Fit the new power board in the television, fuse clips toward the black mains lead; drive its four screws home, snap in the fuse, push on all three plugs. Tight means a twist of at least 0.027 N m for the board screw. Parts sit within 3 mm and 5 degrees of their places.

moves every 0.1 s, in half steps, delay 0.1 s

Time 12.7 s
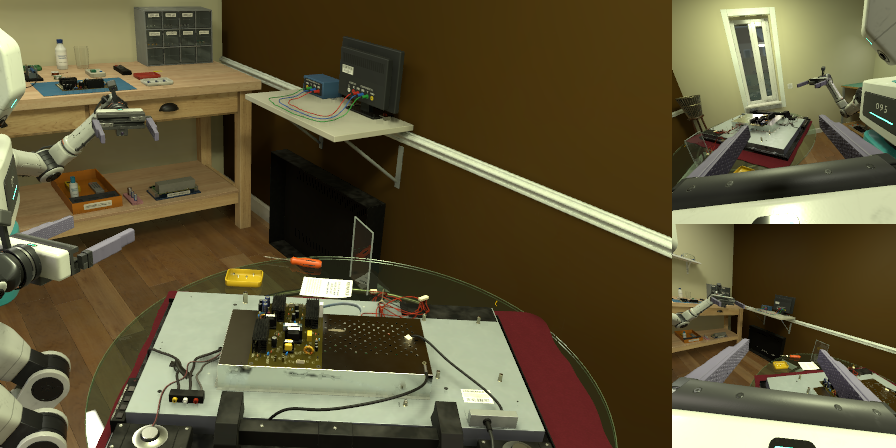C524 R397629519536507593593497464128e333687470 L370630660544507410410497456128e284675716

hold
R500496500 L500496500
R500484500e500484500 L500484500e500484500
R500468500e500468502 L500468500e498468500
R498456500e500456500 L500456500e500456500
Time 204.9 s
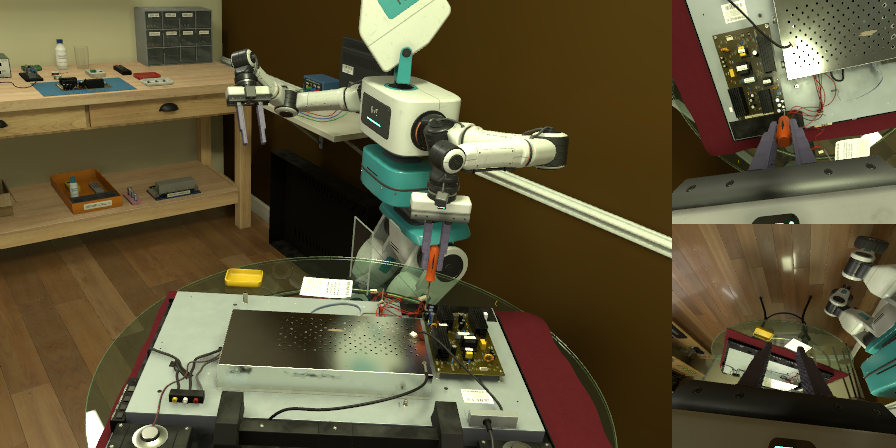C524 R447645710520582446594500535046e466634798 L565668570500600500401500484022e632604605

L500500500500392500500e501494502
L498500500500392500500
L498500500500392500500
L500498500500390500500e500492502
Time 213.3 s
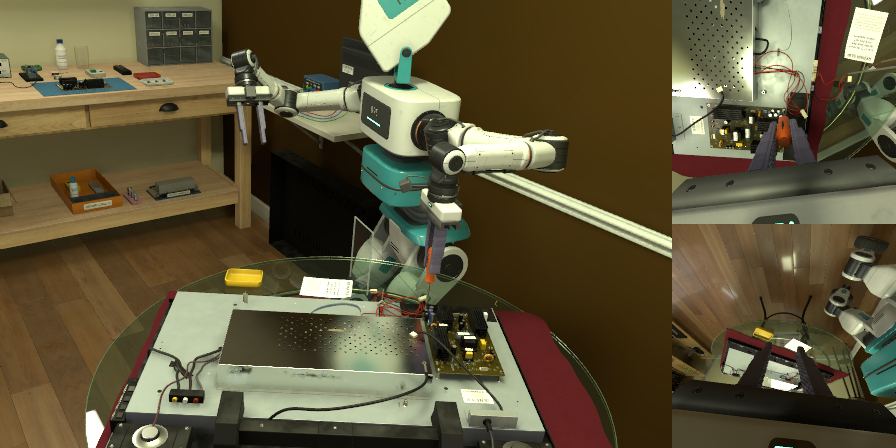C524 R447645711520582446594500535046e466634798 L566669570500600500499500600022e632607605

L499512498502612500500
L498512500502612500500
L498512500500612500500e504510501
L500512500500612500500e504512501
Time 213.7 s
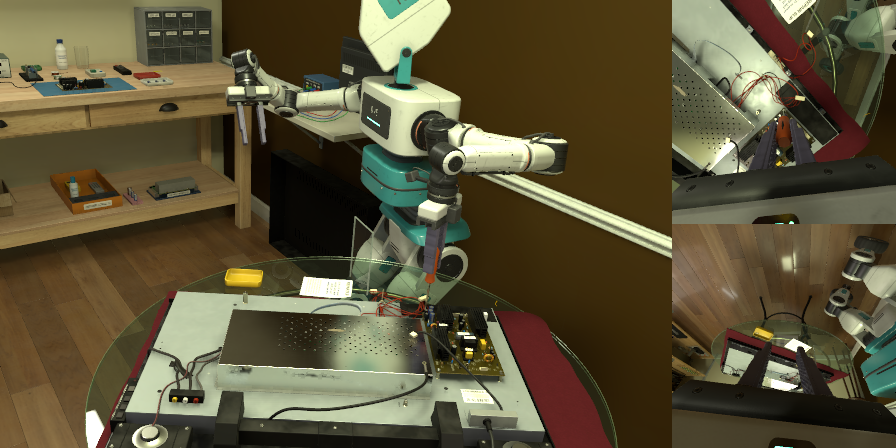C524 R447645711520582446594500535046e466634798 L565669570500600500573500568022e632608604

L500512500502612500500e502508500
L498512500502612500500e502504500
L498512500500612500500e502506500
L500512500500612500500e500504500
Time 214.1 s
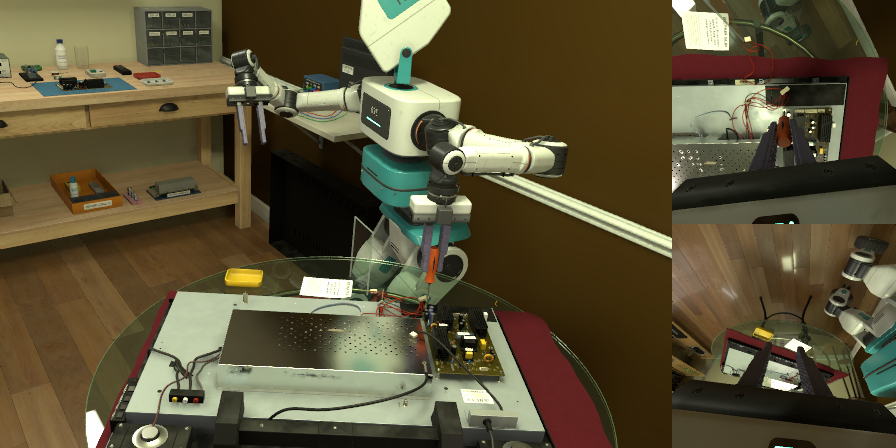C524 R447645710520582446594500535046e466634798 L565669570500600500600500492022e632610604

L500512500502604500500e502508500
L500512500502564500500e500504500
L500512500500524500500
hold
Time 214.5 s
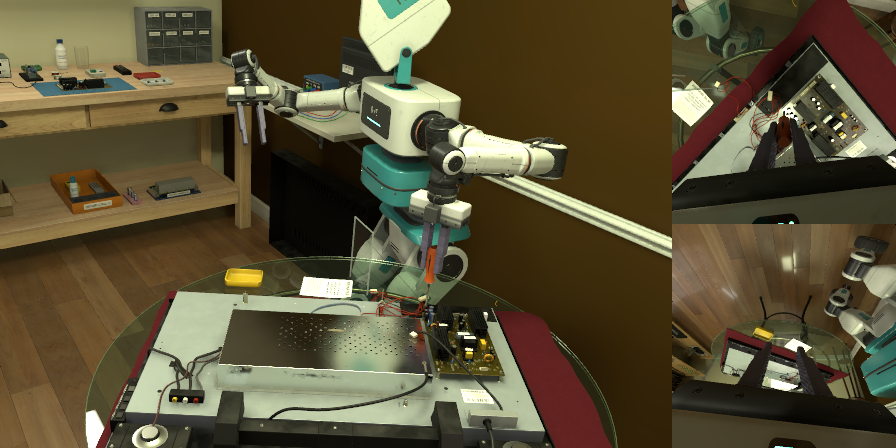C524 R447645711520582446594500535046e466634798 L565669570500600500578500438022e632610604

hold
hold
L500504500
L500496500502494500500
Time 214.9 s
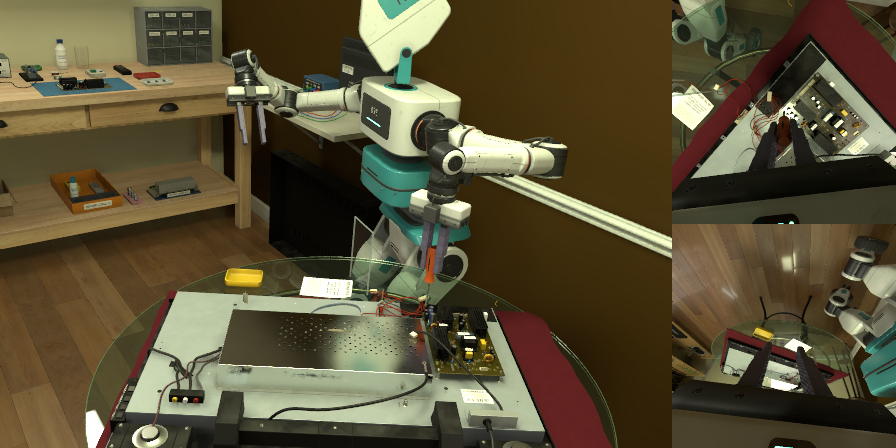C524 R447645711520582446594500535046e466634798 L565669570500600499578500437022e632610604

L500496500500456500500
L500496500500414500500
L500498500500394500500e500498500
L500500498500392500500
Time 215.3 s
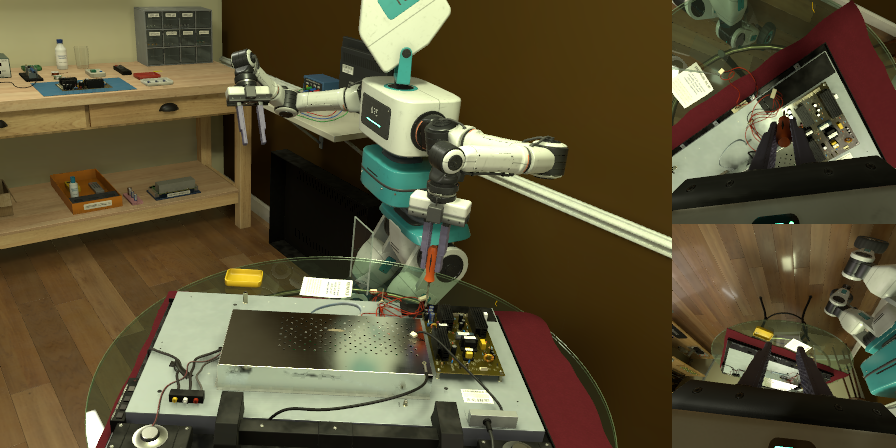C524 R447645710520582446594500535046e466634798 L565669570500600500597500477022e632609604

L500500498500392500500
L500500500500392500500e503494503
L500500502500392500500
L500500500500390500500e500498500
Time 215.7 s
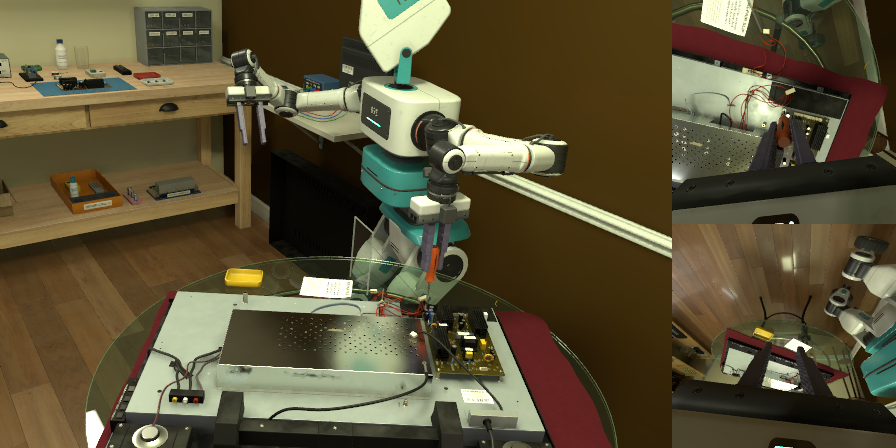C524 R447645710520582446594500535046e466634798 L565669570500600500583500556022e632608604

L502500500500390502500
L500500500500392502500
L500500500500392500500e498496500
L500500500500392500500
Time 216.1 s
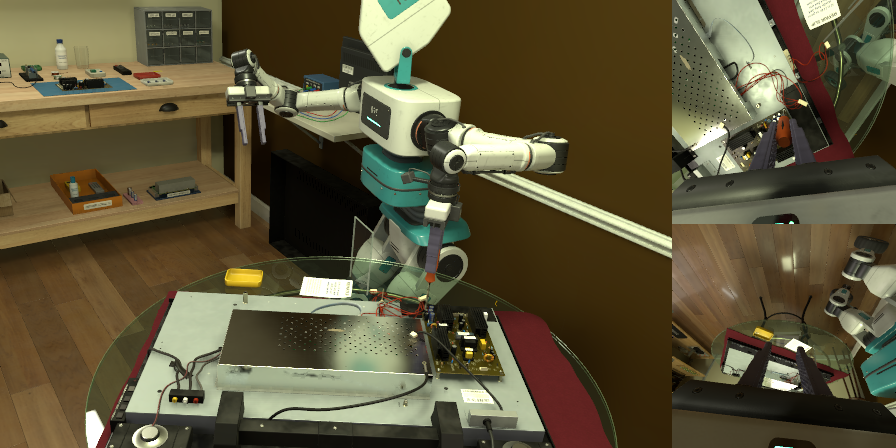C524 R447645710520582446594500535046e466634798 L566669570500600500514500599022e632607605

L500500500500392500500
L500500502500392500500e501492502
L500500502500392500500
L500500500500390500500
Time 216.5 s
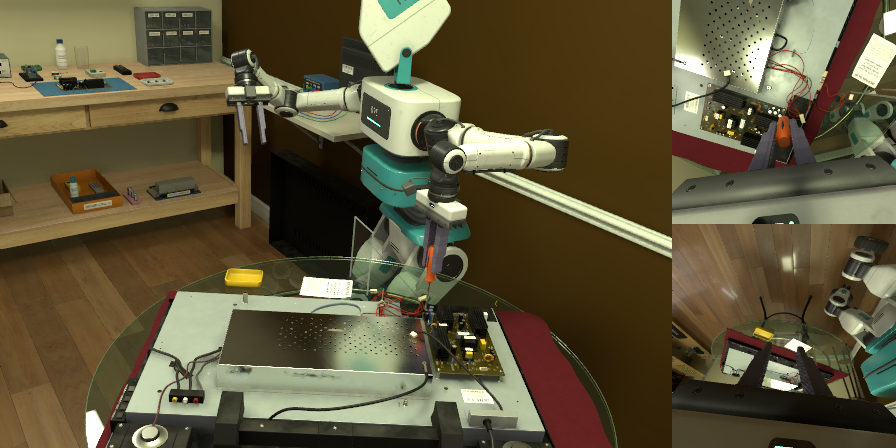C524 R447645710520582446594500535046e466634798 L565669570500600500437500577022e632605605

L500500500500390500500e498496500
L500498500500392500500
L500500500500392500500
L500500500500392500500e500492502
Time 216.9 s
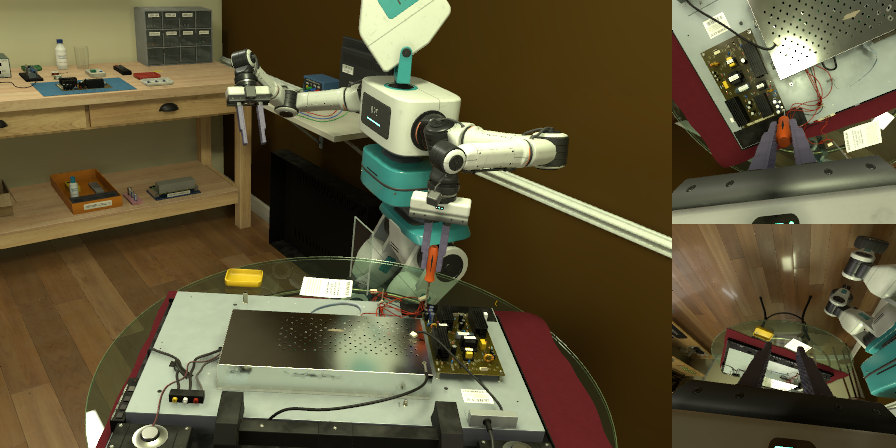C524 R447645710520582446594500535046e466634798 L565669570500600500400500505022e632603606

L500500500500392500500
L500500500500392498500
L500500502500390498500e498492500
L498500501500390500500
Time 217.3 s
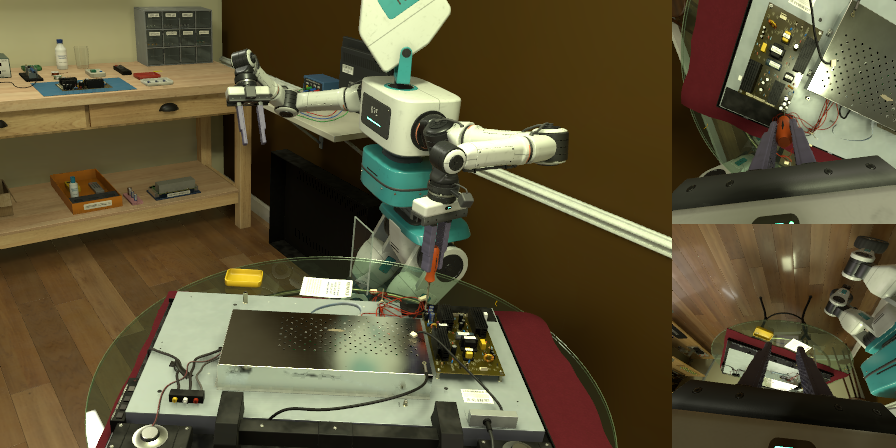C524 R447645710520582446594500535046e466634798 L566669570500600500429500429022e632601606

L498500500500392500500
L500500500500400500500e500494502
L500506500500438500500
L500514500500486500500
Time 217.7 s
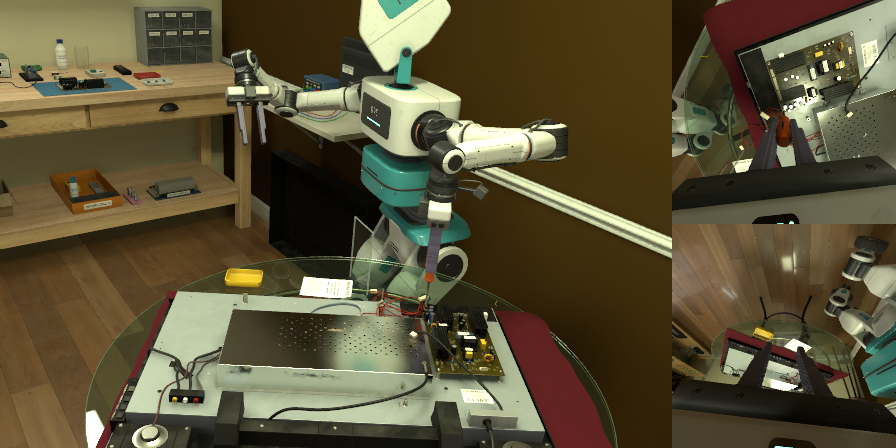C524 R447645710520582446594500535046e466634798 L565669570500600500497500400022e631600606

L500512500500542500500
L500512498500588500500
L500512498500608500500e502512499
L500512500500612500500e504514499
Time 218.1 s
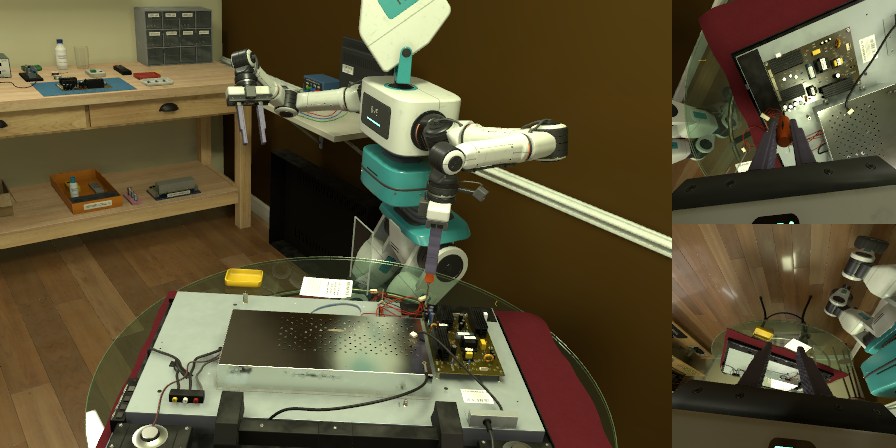C524 R447645711520582446594500535046e466634798 L565669571500600500459500409022e631601606

L500512500500612500500e502512499
L500512498500610500500e500510498
L500512498500610500500e504508501
L500512498500612500500e504510501
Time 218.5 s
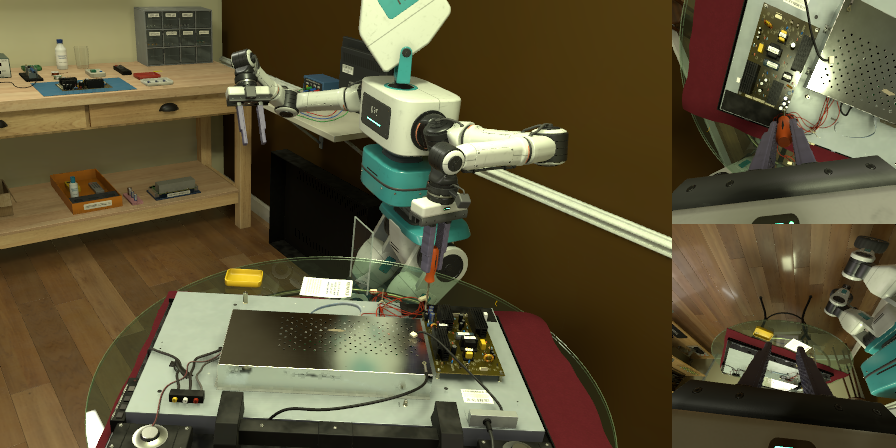C524 R447645711520582446594500535046e466634798 L565669571501600500405501469022e632603605

L500512500500612500500e504510501
L500512498500612500500e504510501
L500512498502612500500e504506501
L500512498502612500500e504506501
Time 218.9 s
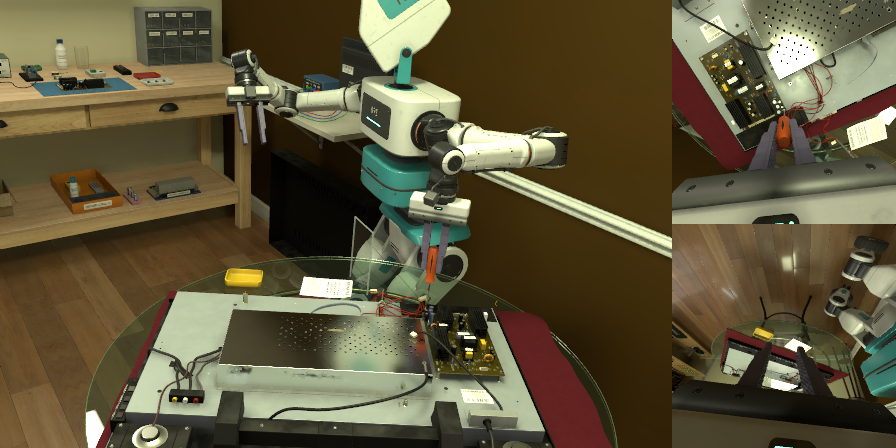C524 R447645711520582446594500535046e466634798 L566669570501600500413501550022e632605605

L498512500500612500500e504508501
L498512500500612500500e504508501
L498512500502612500500e504508501
L500512500502610500500e502506500
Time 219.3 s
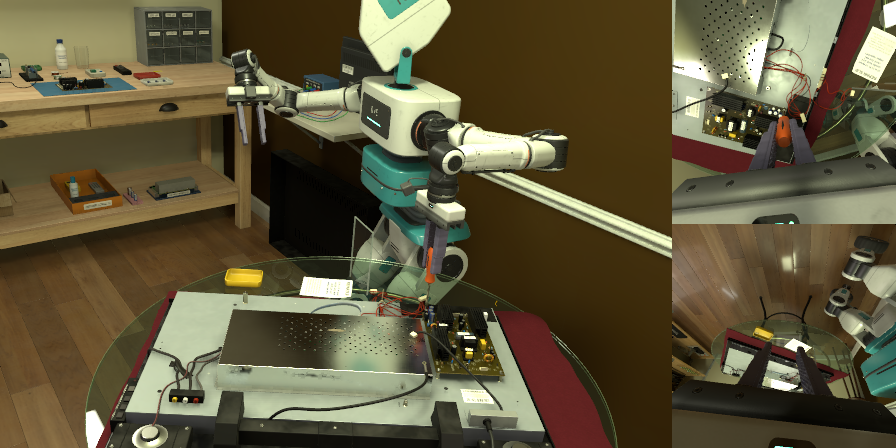C524 R447645711520582446594500535046e466634798 L566669570500600499478501598022e632606605

L498512500502610500500e499508498
L498512500502612500500e500512498
L498512500502612500500
L500512500502612500500
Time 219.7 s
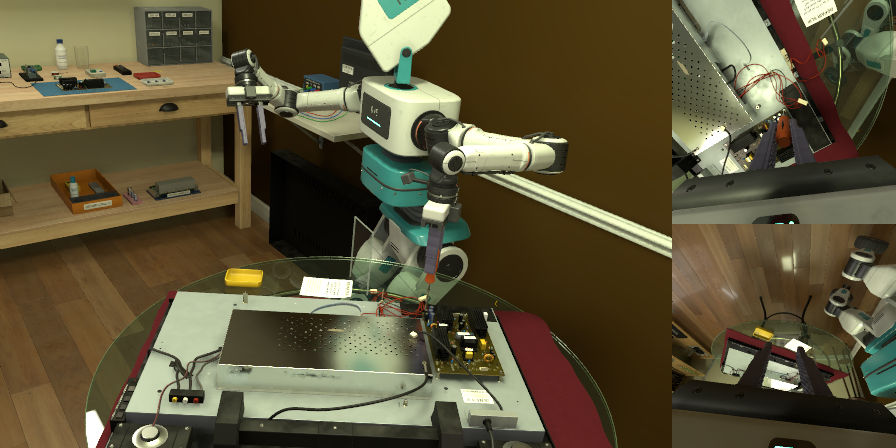C524 R447645710520582446594500535046e466634798 L566669570500600499557500582022e632608605

L500512500502612500500
L500512500500612500500e502508500
L500512502500612498500e500512498
L500512500500612498500e499508498
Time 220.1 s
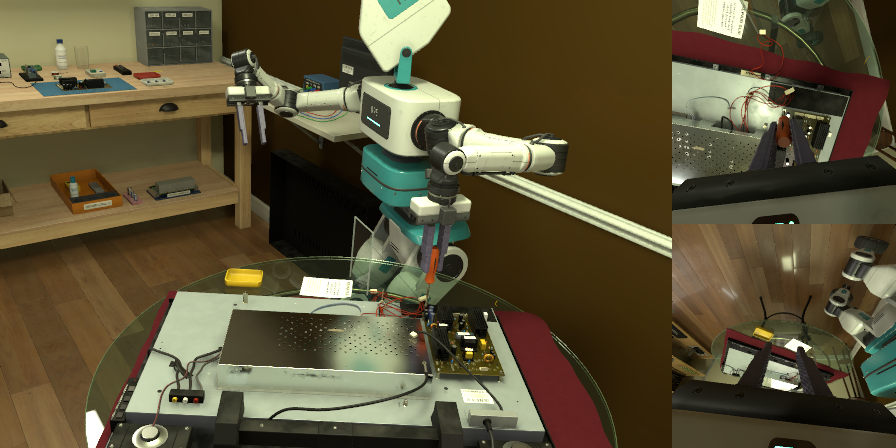C524 R447645711520582446594500535046e466634798 L565669570500600499599501512022e632609604

L500512500502610499500e499506498
L500512500502602499500
L500512500500566500500
hold
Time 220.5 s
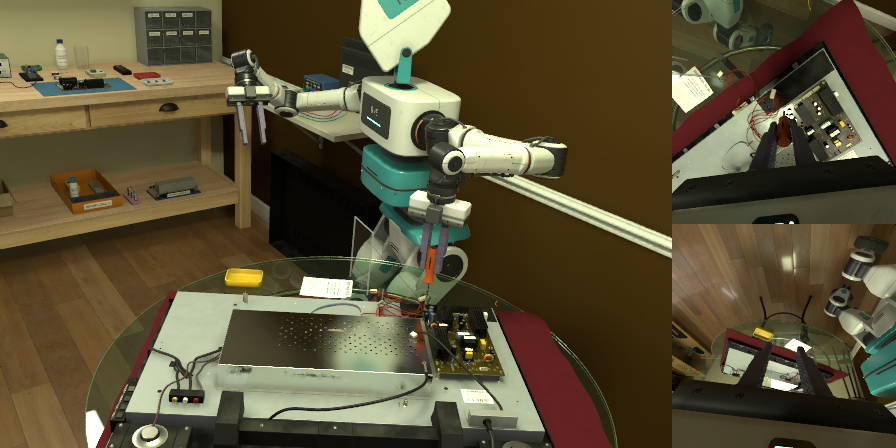C524 R447645711520582446594500535046e466634798 L565669570500600500581500441022e632610604

L500512500500506500500
hold
L500510498
L500502498
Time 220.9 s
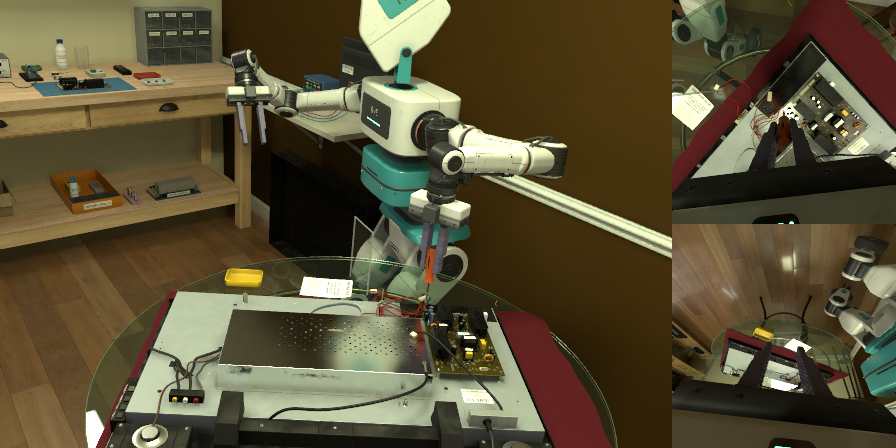C524 R447645711520582446594500535046e466634798 L565669570500600500578500437022e632610604

L500494500500494500500
L500494500500456500500
L502496500500414500500e500500500
L502498499500394500500
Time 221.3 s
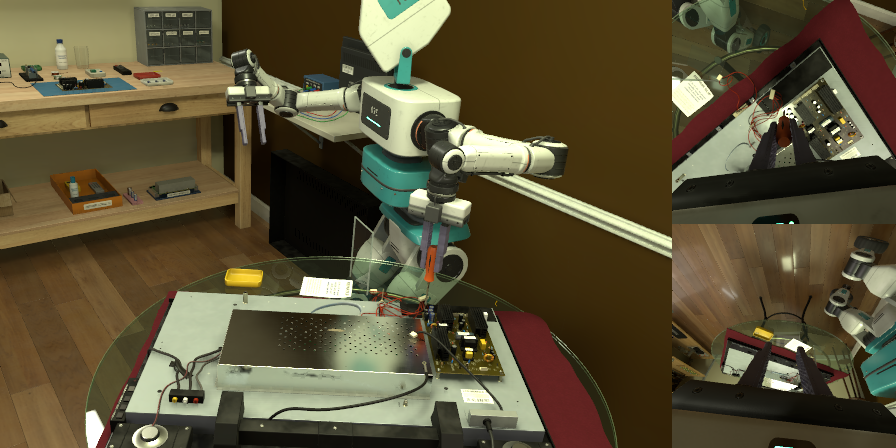C524 R447645710520582446594500535046e466634798 L565669570500600500594500467022e632610604

L500500498500392500500
L500500500500392500500
L500500500500392500500e503496503
L500500500500390502500
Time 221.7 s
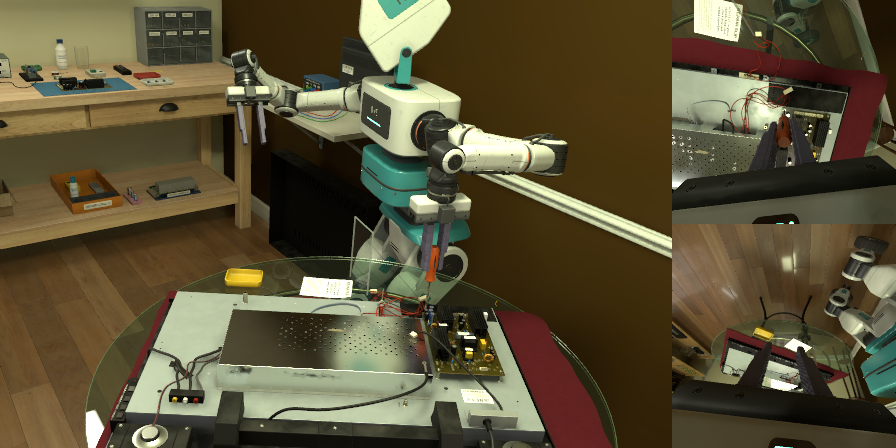C524 R447645710520582446594500535046e466634798 L565669570500600500588500547022e632608604

L500500500500390502500
L500500502500392500500e500498500
L500500502500392500500
L500500500500392500500
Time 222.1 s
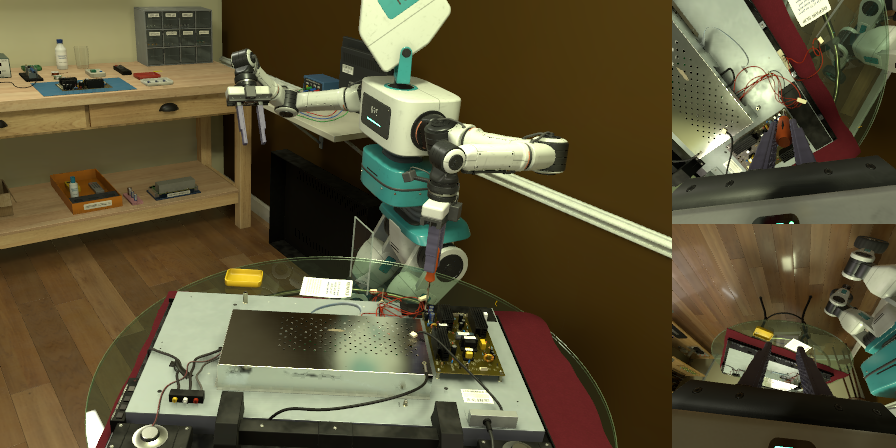C524 R447645710520582446594500535046e466634798 L565669570500600500524500597022e632607605

L500498500500392500500
L500500500500392500500e498496500
L500500500500392500500
L500500500500390500500
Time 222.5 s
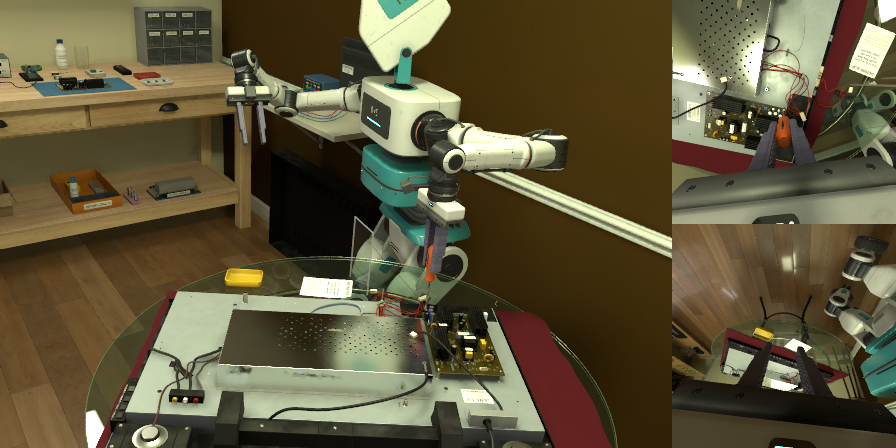C524 R447645710520582446594500535046e466634798 L565668570500600500445500584022e632605605

L500500500498390500500e501494502
L500500502498392500500
L500500502500392500500
L500500500500392500500e501492502
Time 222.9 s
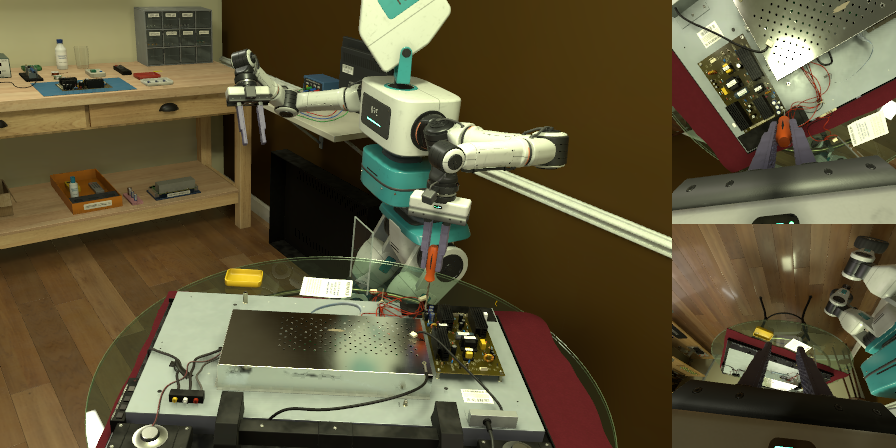C524 R447645710520582446594500535046e466634798 L565669571500600500401500515022e632603605

L500500500500392500500
L500500500500390500500
L500498500500390500500e500492502
L500498500500392500500
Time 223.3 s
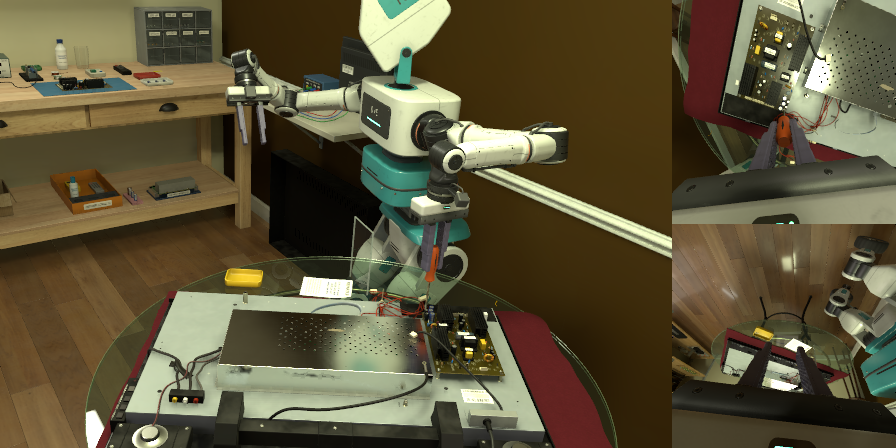C524 R447645710520582446594500535046e466634798 L565668570500600500422500437022e632601606

L498500500500392500500
L498500500500392500500e500492502
L500502500500400500500
L502508500500438500500
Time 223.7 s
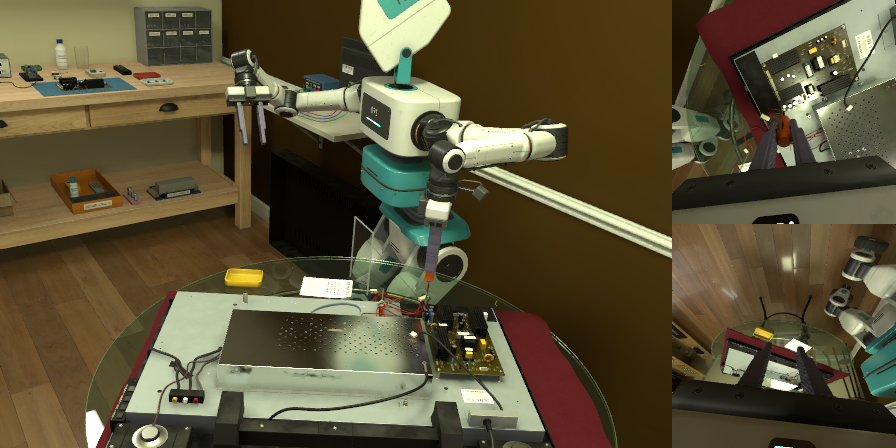C524 R447645710520582446594500535046e466634798 L565669570500600500492500400022e631599606

L500514500500486500500
L500512500500542500500
L500510500500588500500e504512499
L500510500500608500500e501516496
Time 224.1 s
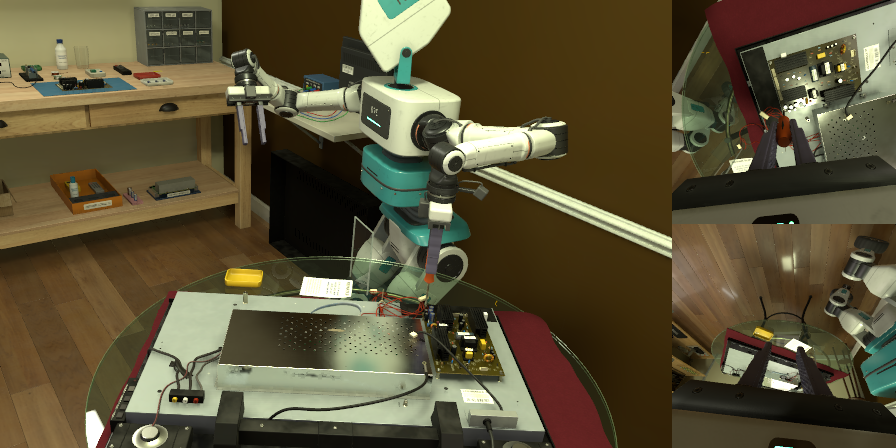C524 R447645710520582446594500535046e466634798 L565669571500600500468500405022e631599606

L500510500500610500500e504514499
L500510500500610500500e502512499
L500510500500612500500e500510498
L500510500500612500500e500512498
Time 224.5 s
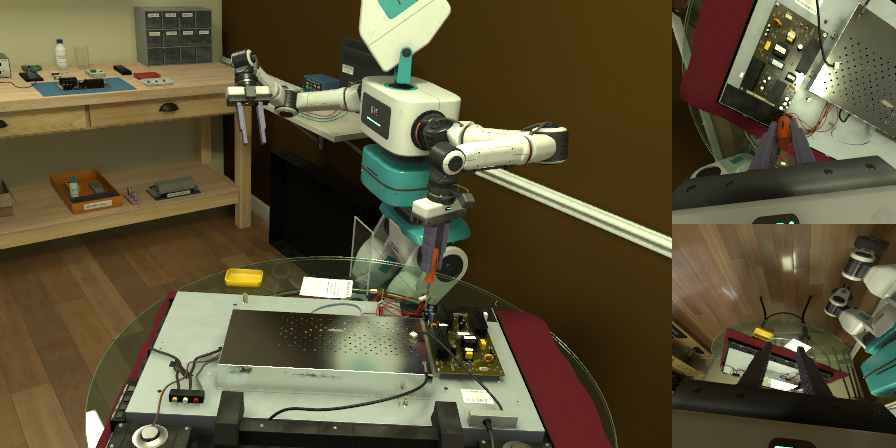C524 R447645710520582446594500535046e466634798 L565669571500600500409500459022e632602606

L500510498500612500500
L500510498500612500500
L500510498500612500500
L500510500500612500500e500512498
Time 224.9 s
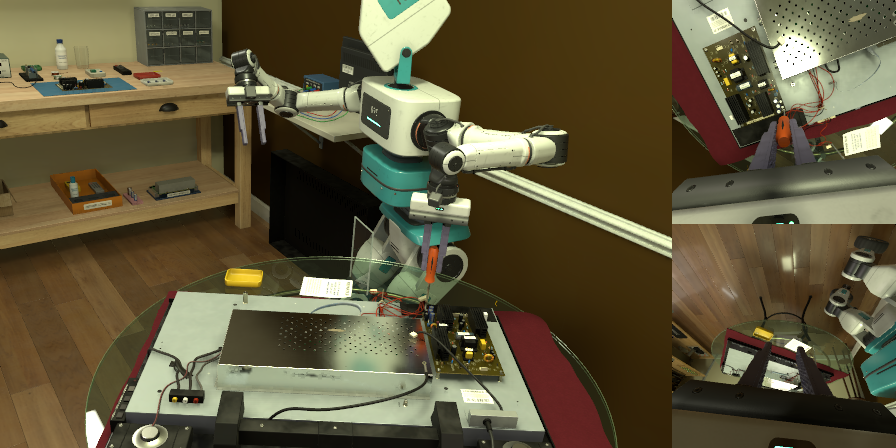C524 R447645711520582446594500535046e466634798 L566669570500600500408500540022e632603605

L500510500500610500500e502514499
L500510498502610500500e500510498
L500512498502612500500e499508498
L498512500500612500500e502506500
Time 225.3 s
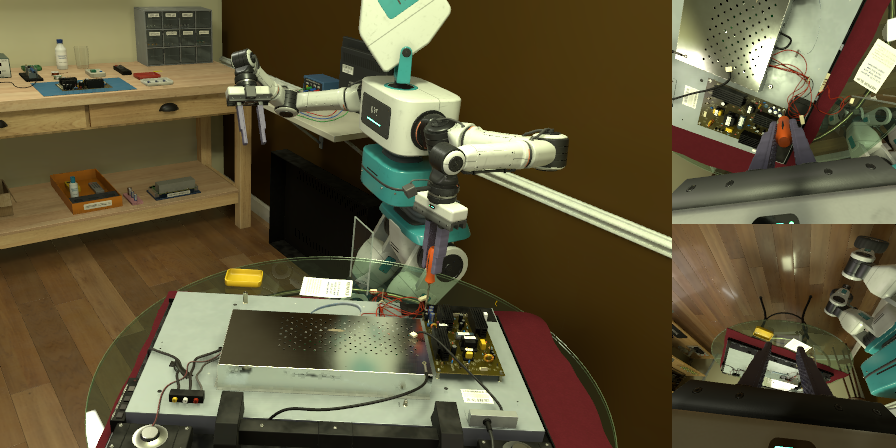C524 R447645710520582446594500535046e466634798 L566670570500600500468500595022e632605605

L498514500500612500500e499508498
L500514500502612500500e500512498
L500516498502612500500
L500516500500614500500
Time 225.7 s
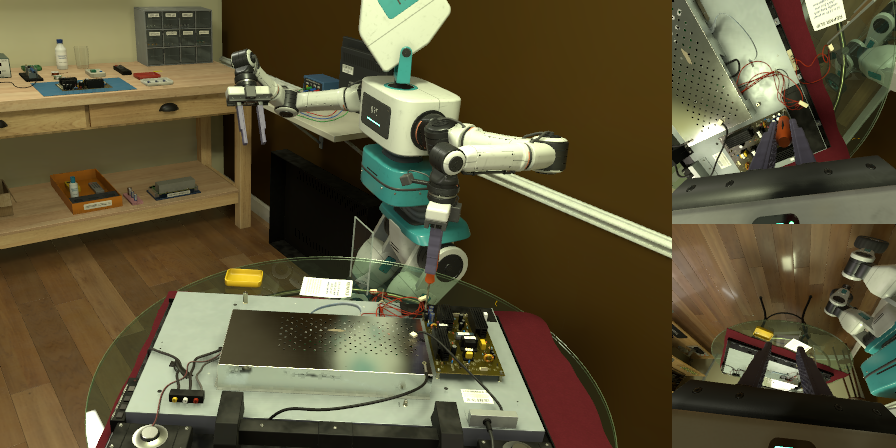C524 R447645711520582446594500535046e466634798 L566670570500600500547500588022e632607605

L498518500500614498500
L498518500500614498500e500510498
L500518500500614498500e500512498
L500520500500616500500e502510500
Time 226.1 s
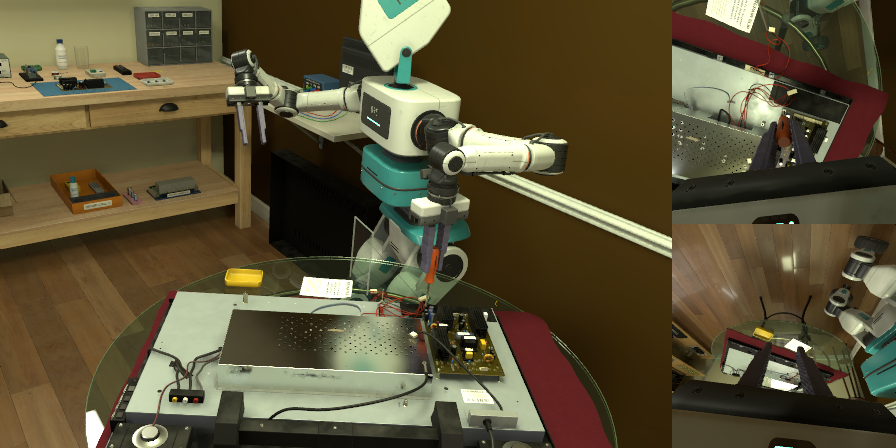C524 R447645711520582446594500535046e466634798 L565670570500600499597500525022e632608605

L500520500502616499500
L500518500502616499500
L500520500500608498500
L500520500500568500500
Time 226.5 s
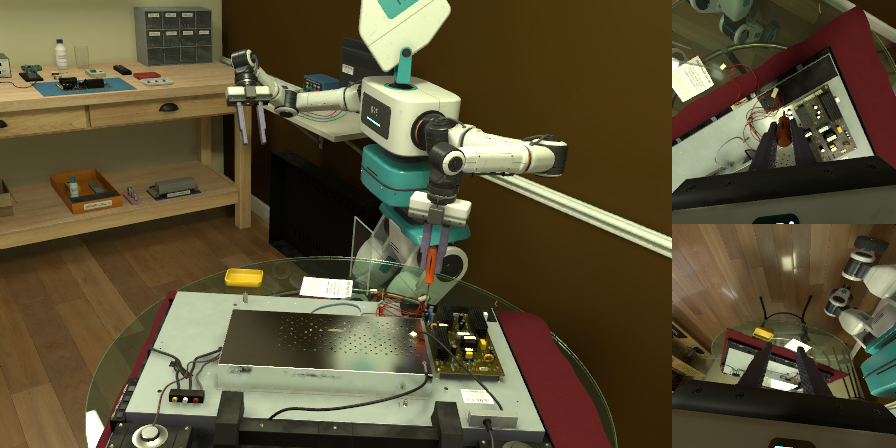C524 R447645711520582446594500535046e466634798 L565670570500600500585500447022e632609604

L500518500500528498500
hold
hold
L502506499502506500500
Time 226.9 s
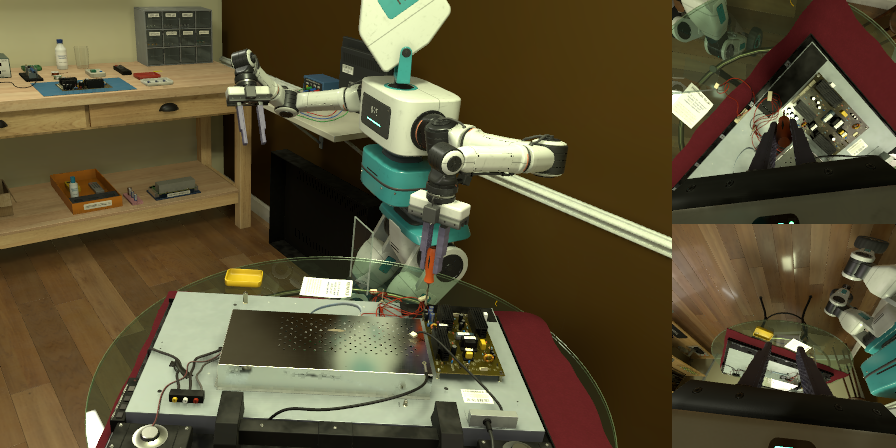C524 R447645711520582446594500535046e466634798 L565670570500600499579499439022e632609604

L502494499
L500480500e499506498
L500470502e495506495
L500480502
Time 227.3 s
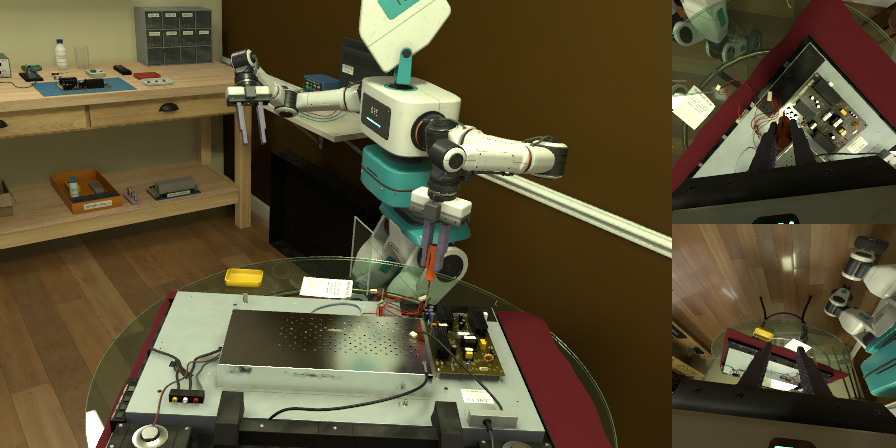C524 R447645710520582446594500535046e466634798 L565666570500600500578500437022e632610604

L500494500
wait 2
L500498500
L500496500
L500494500
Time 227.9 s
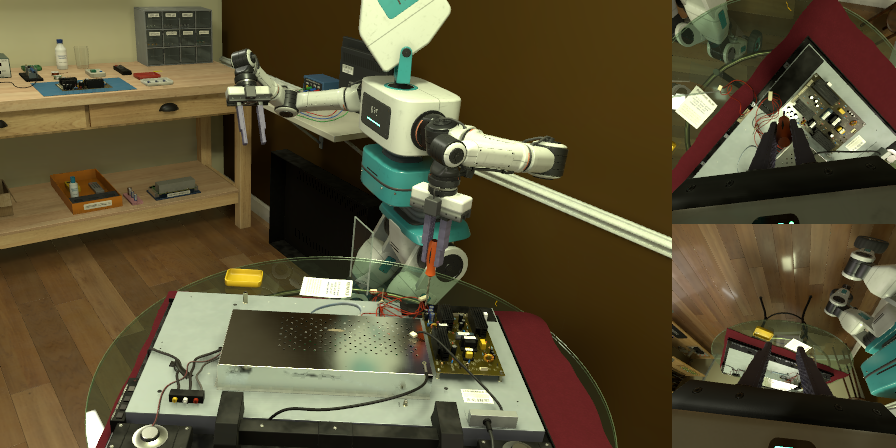C524 R447645710520582446594500535046e466634798 L565665570500600500577500437022e631610604

L500492500500492500500
L500492500500456500500
L500492500500420500500
L498490500500404500500e500498500
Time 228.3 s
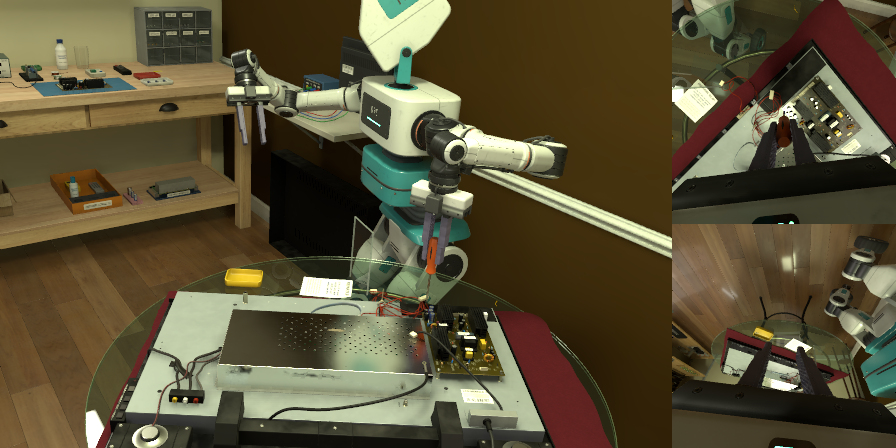C524 R447645710520582446594500535046e466634798 L565663570500600500590500456022e631609604

L498488500500400500500e497500497
L500488500500400500500e498494500
L500488500500400500500e501490502
L500488500500400500500e498494500
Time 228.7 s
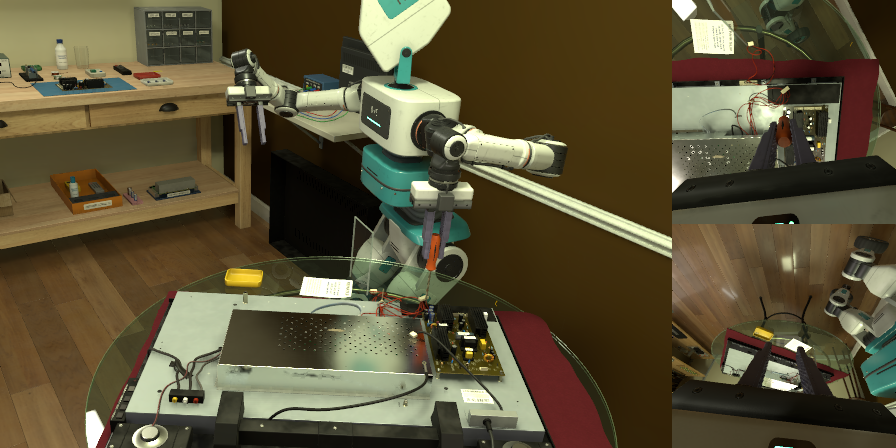C524 R447645710520582446594500535046e466634798 L565660570500600500595500530022e631607604

L500488500500400500500e500498500
L500490500500400500500
L500488500500400500500
L500492500500400500500
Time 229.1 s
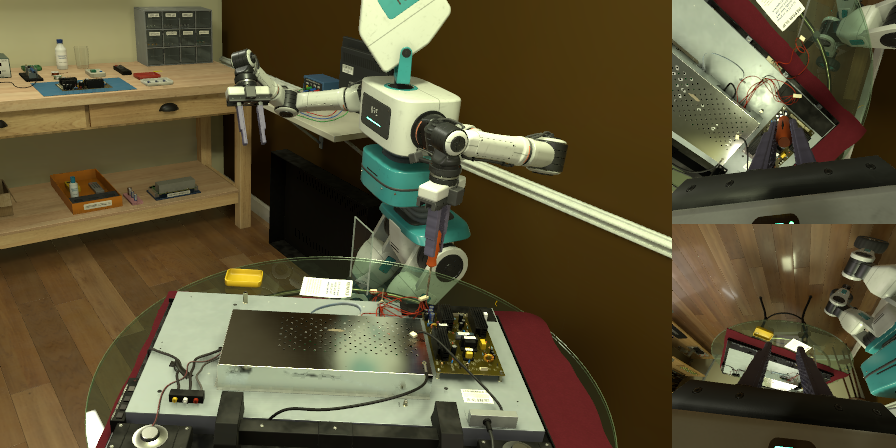C524 R447645710520582446594500535046e466634798 L565658570500600500548500588022e630606604

L500498500500400500500e501494502
L500506500498400500500
L500510500498400500500
L502510500500400502500
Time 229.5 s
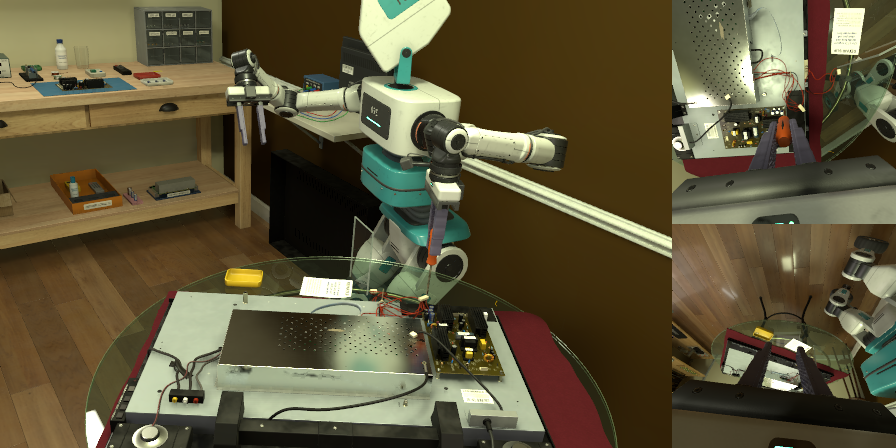C524 R447645710520582446594500535046e466634798 L565658570501600500473500596022e631604604

L500510500500400502500e503492505
L500510500500400500500e501494502
L500510500500400500500e500494502
L500510502500400500500e500494502
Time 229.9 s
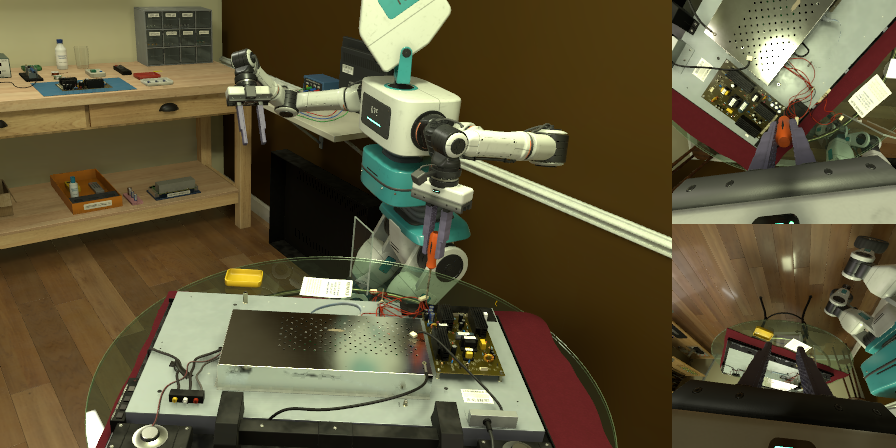C524 R447645710520582446594500535046e466634798 L565660570500600500414500551022e631602605

L500510502500400500500
L500510500500400500500
L500508500500400500500
L500506500500400500500e500490502
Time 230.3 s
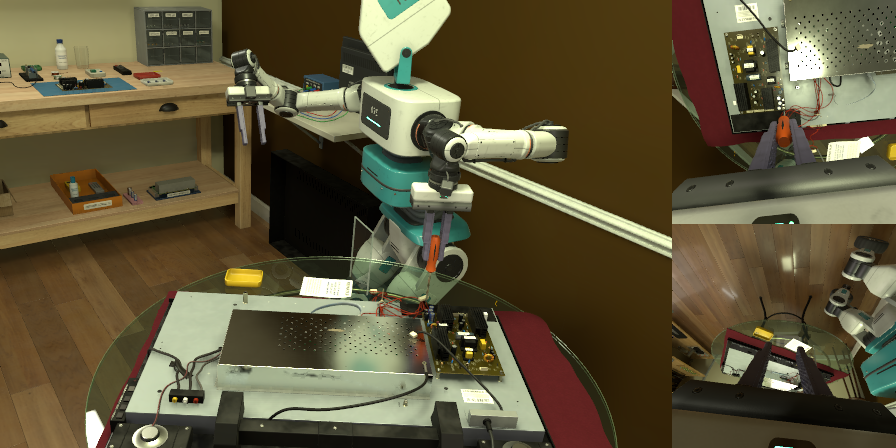C524 R447645710520582446594500535046e466634798 L565663570500600500403500477022e631599606

L500506500500400500500
L500506500500400500500
L500506500500398500500e499490504
L500504500500398500500
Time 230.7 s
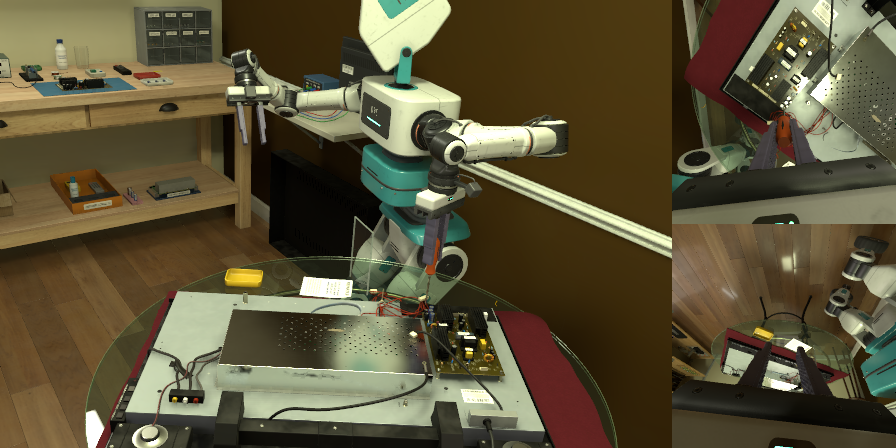C524 R447645710520582446594500535046e466634798 L565664570500600500447500416022e631597607

L500502500500408500500
L500502500500444500500
L500502500500480500500
L500502500
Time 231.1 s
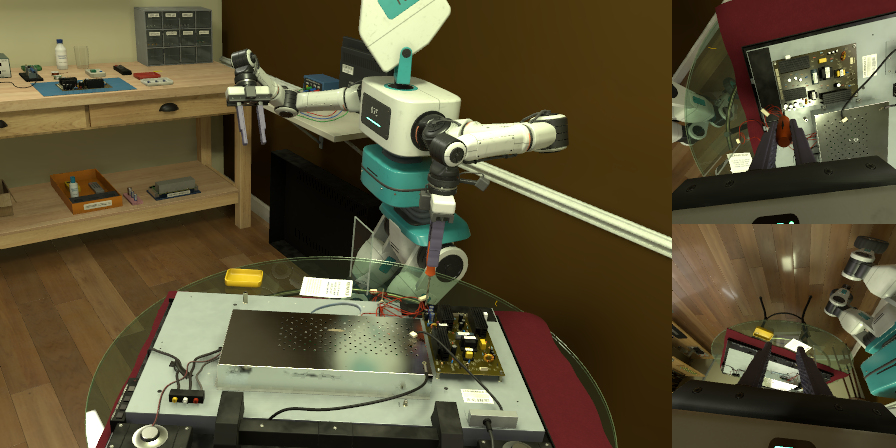C524 R447645710520582446594500535046e466634798 L565665570500600500498500400022e631594607

hold
hold
hold
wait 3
L500508498
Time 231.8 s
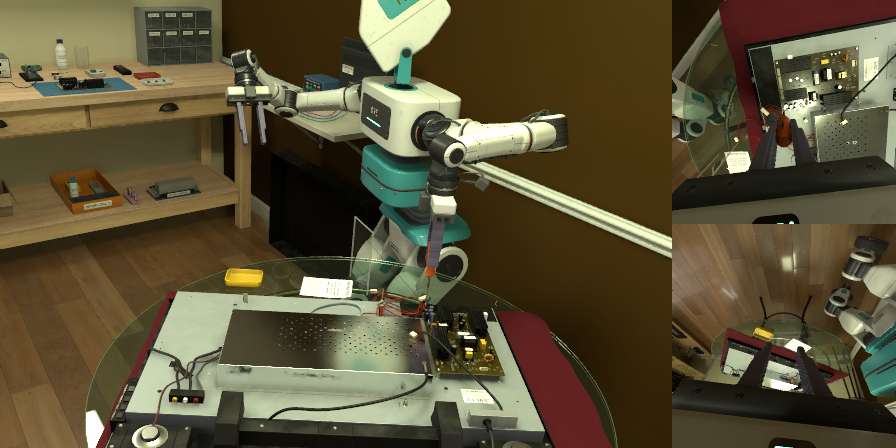C524 R447645710520582446594500535046e466634798 L565665570500600500498500400022e631594607

L502514499
L502514500
L500512500
L500510500
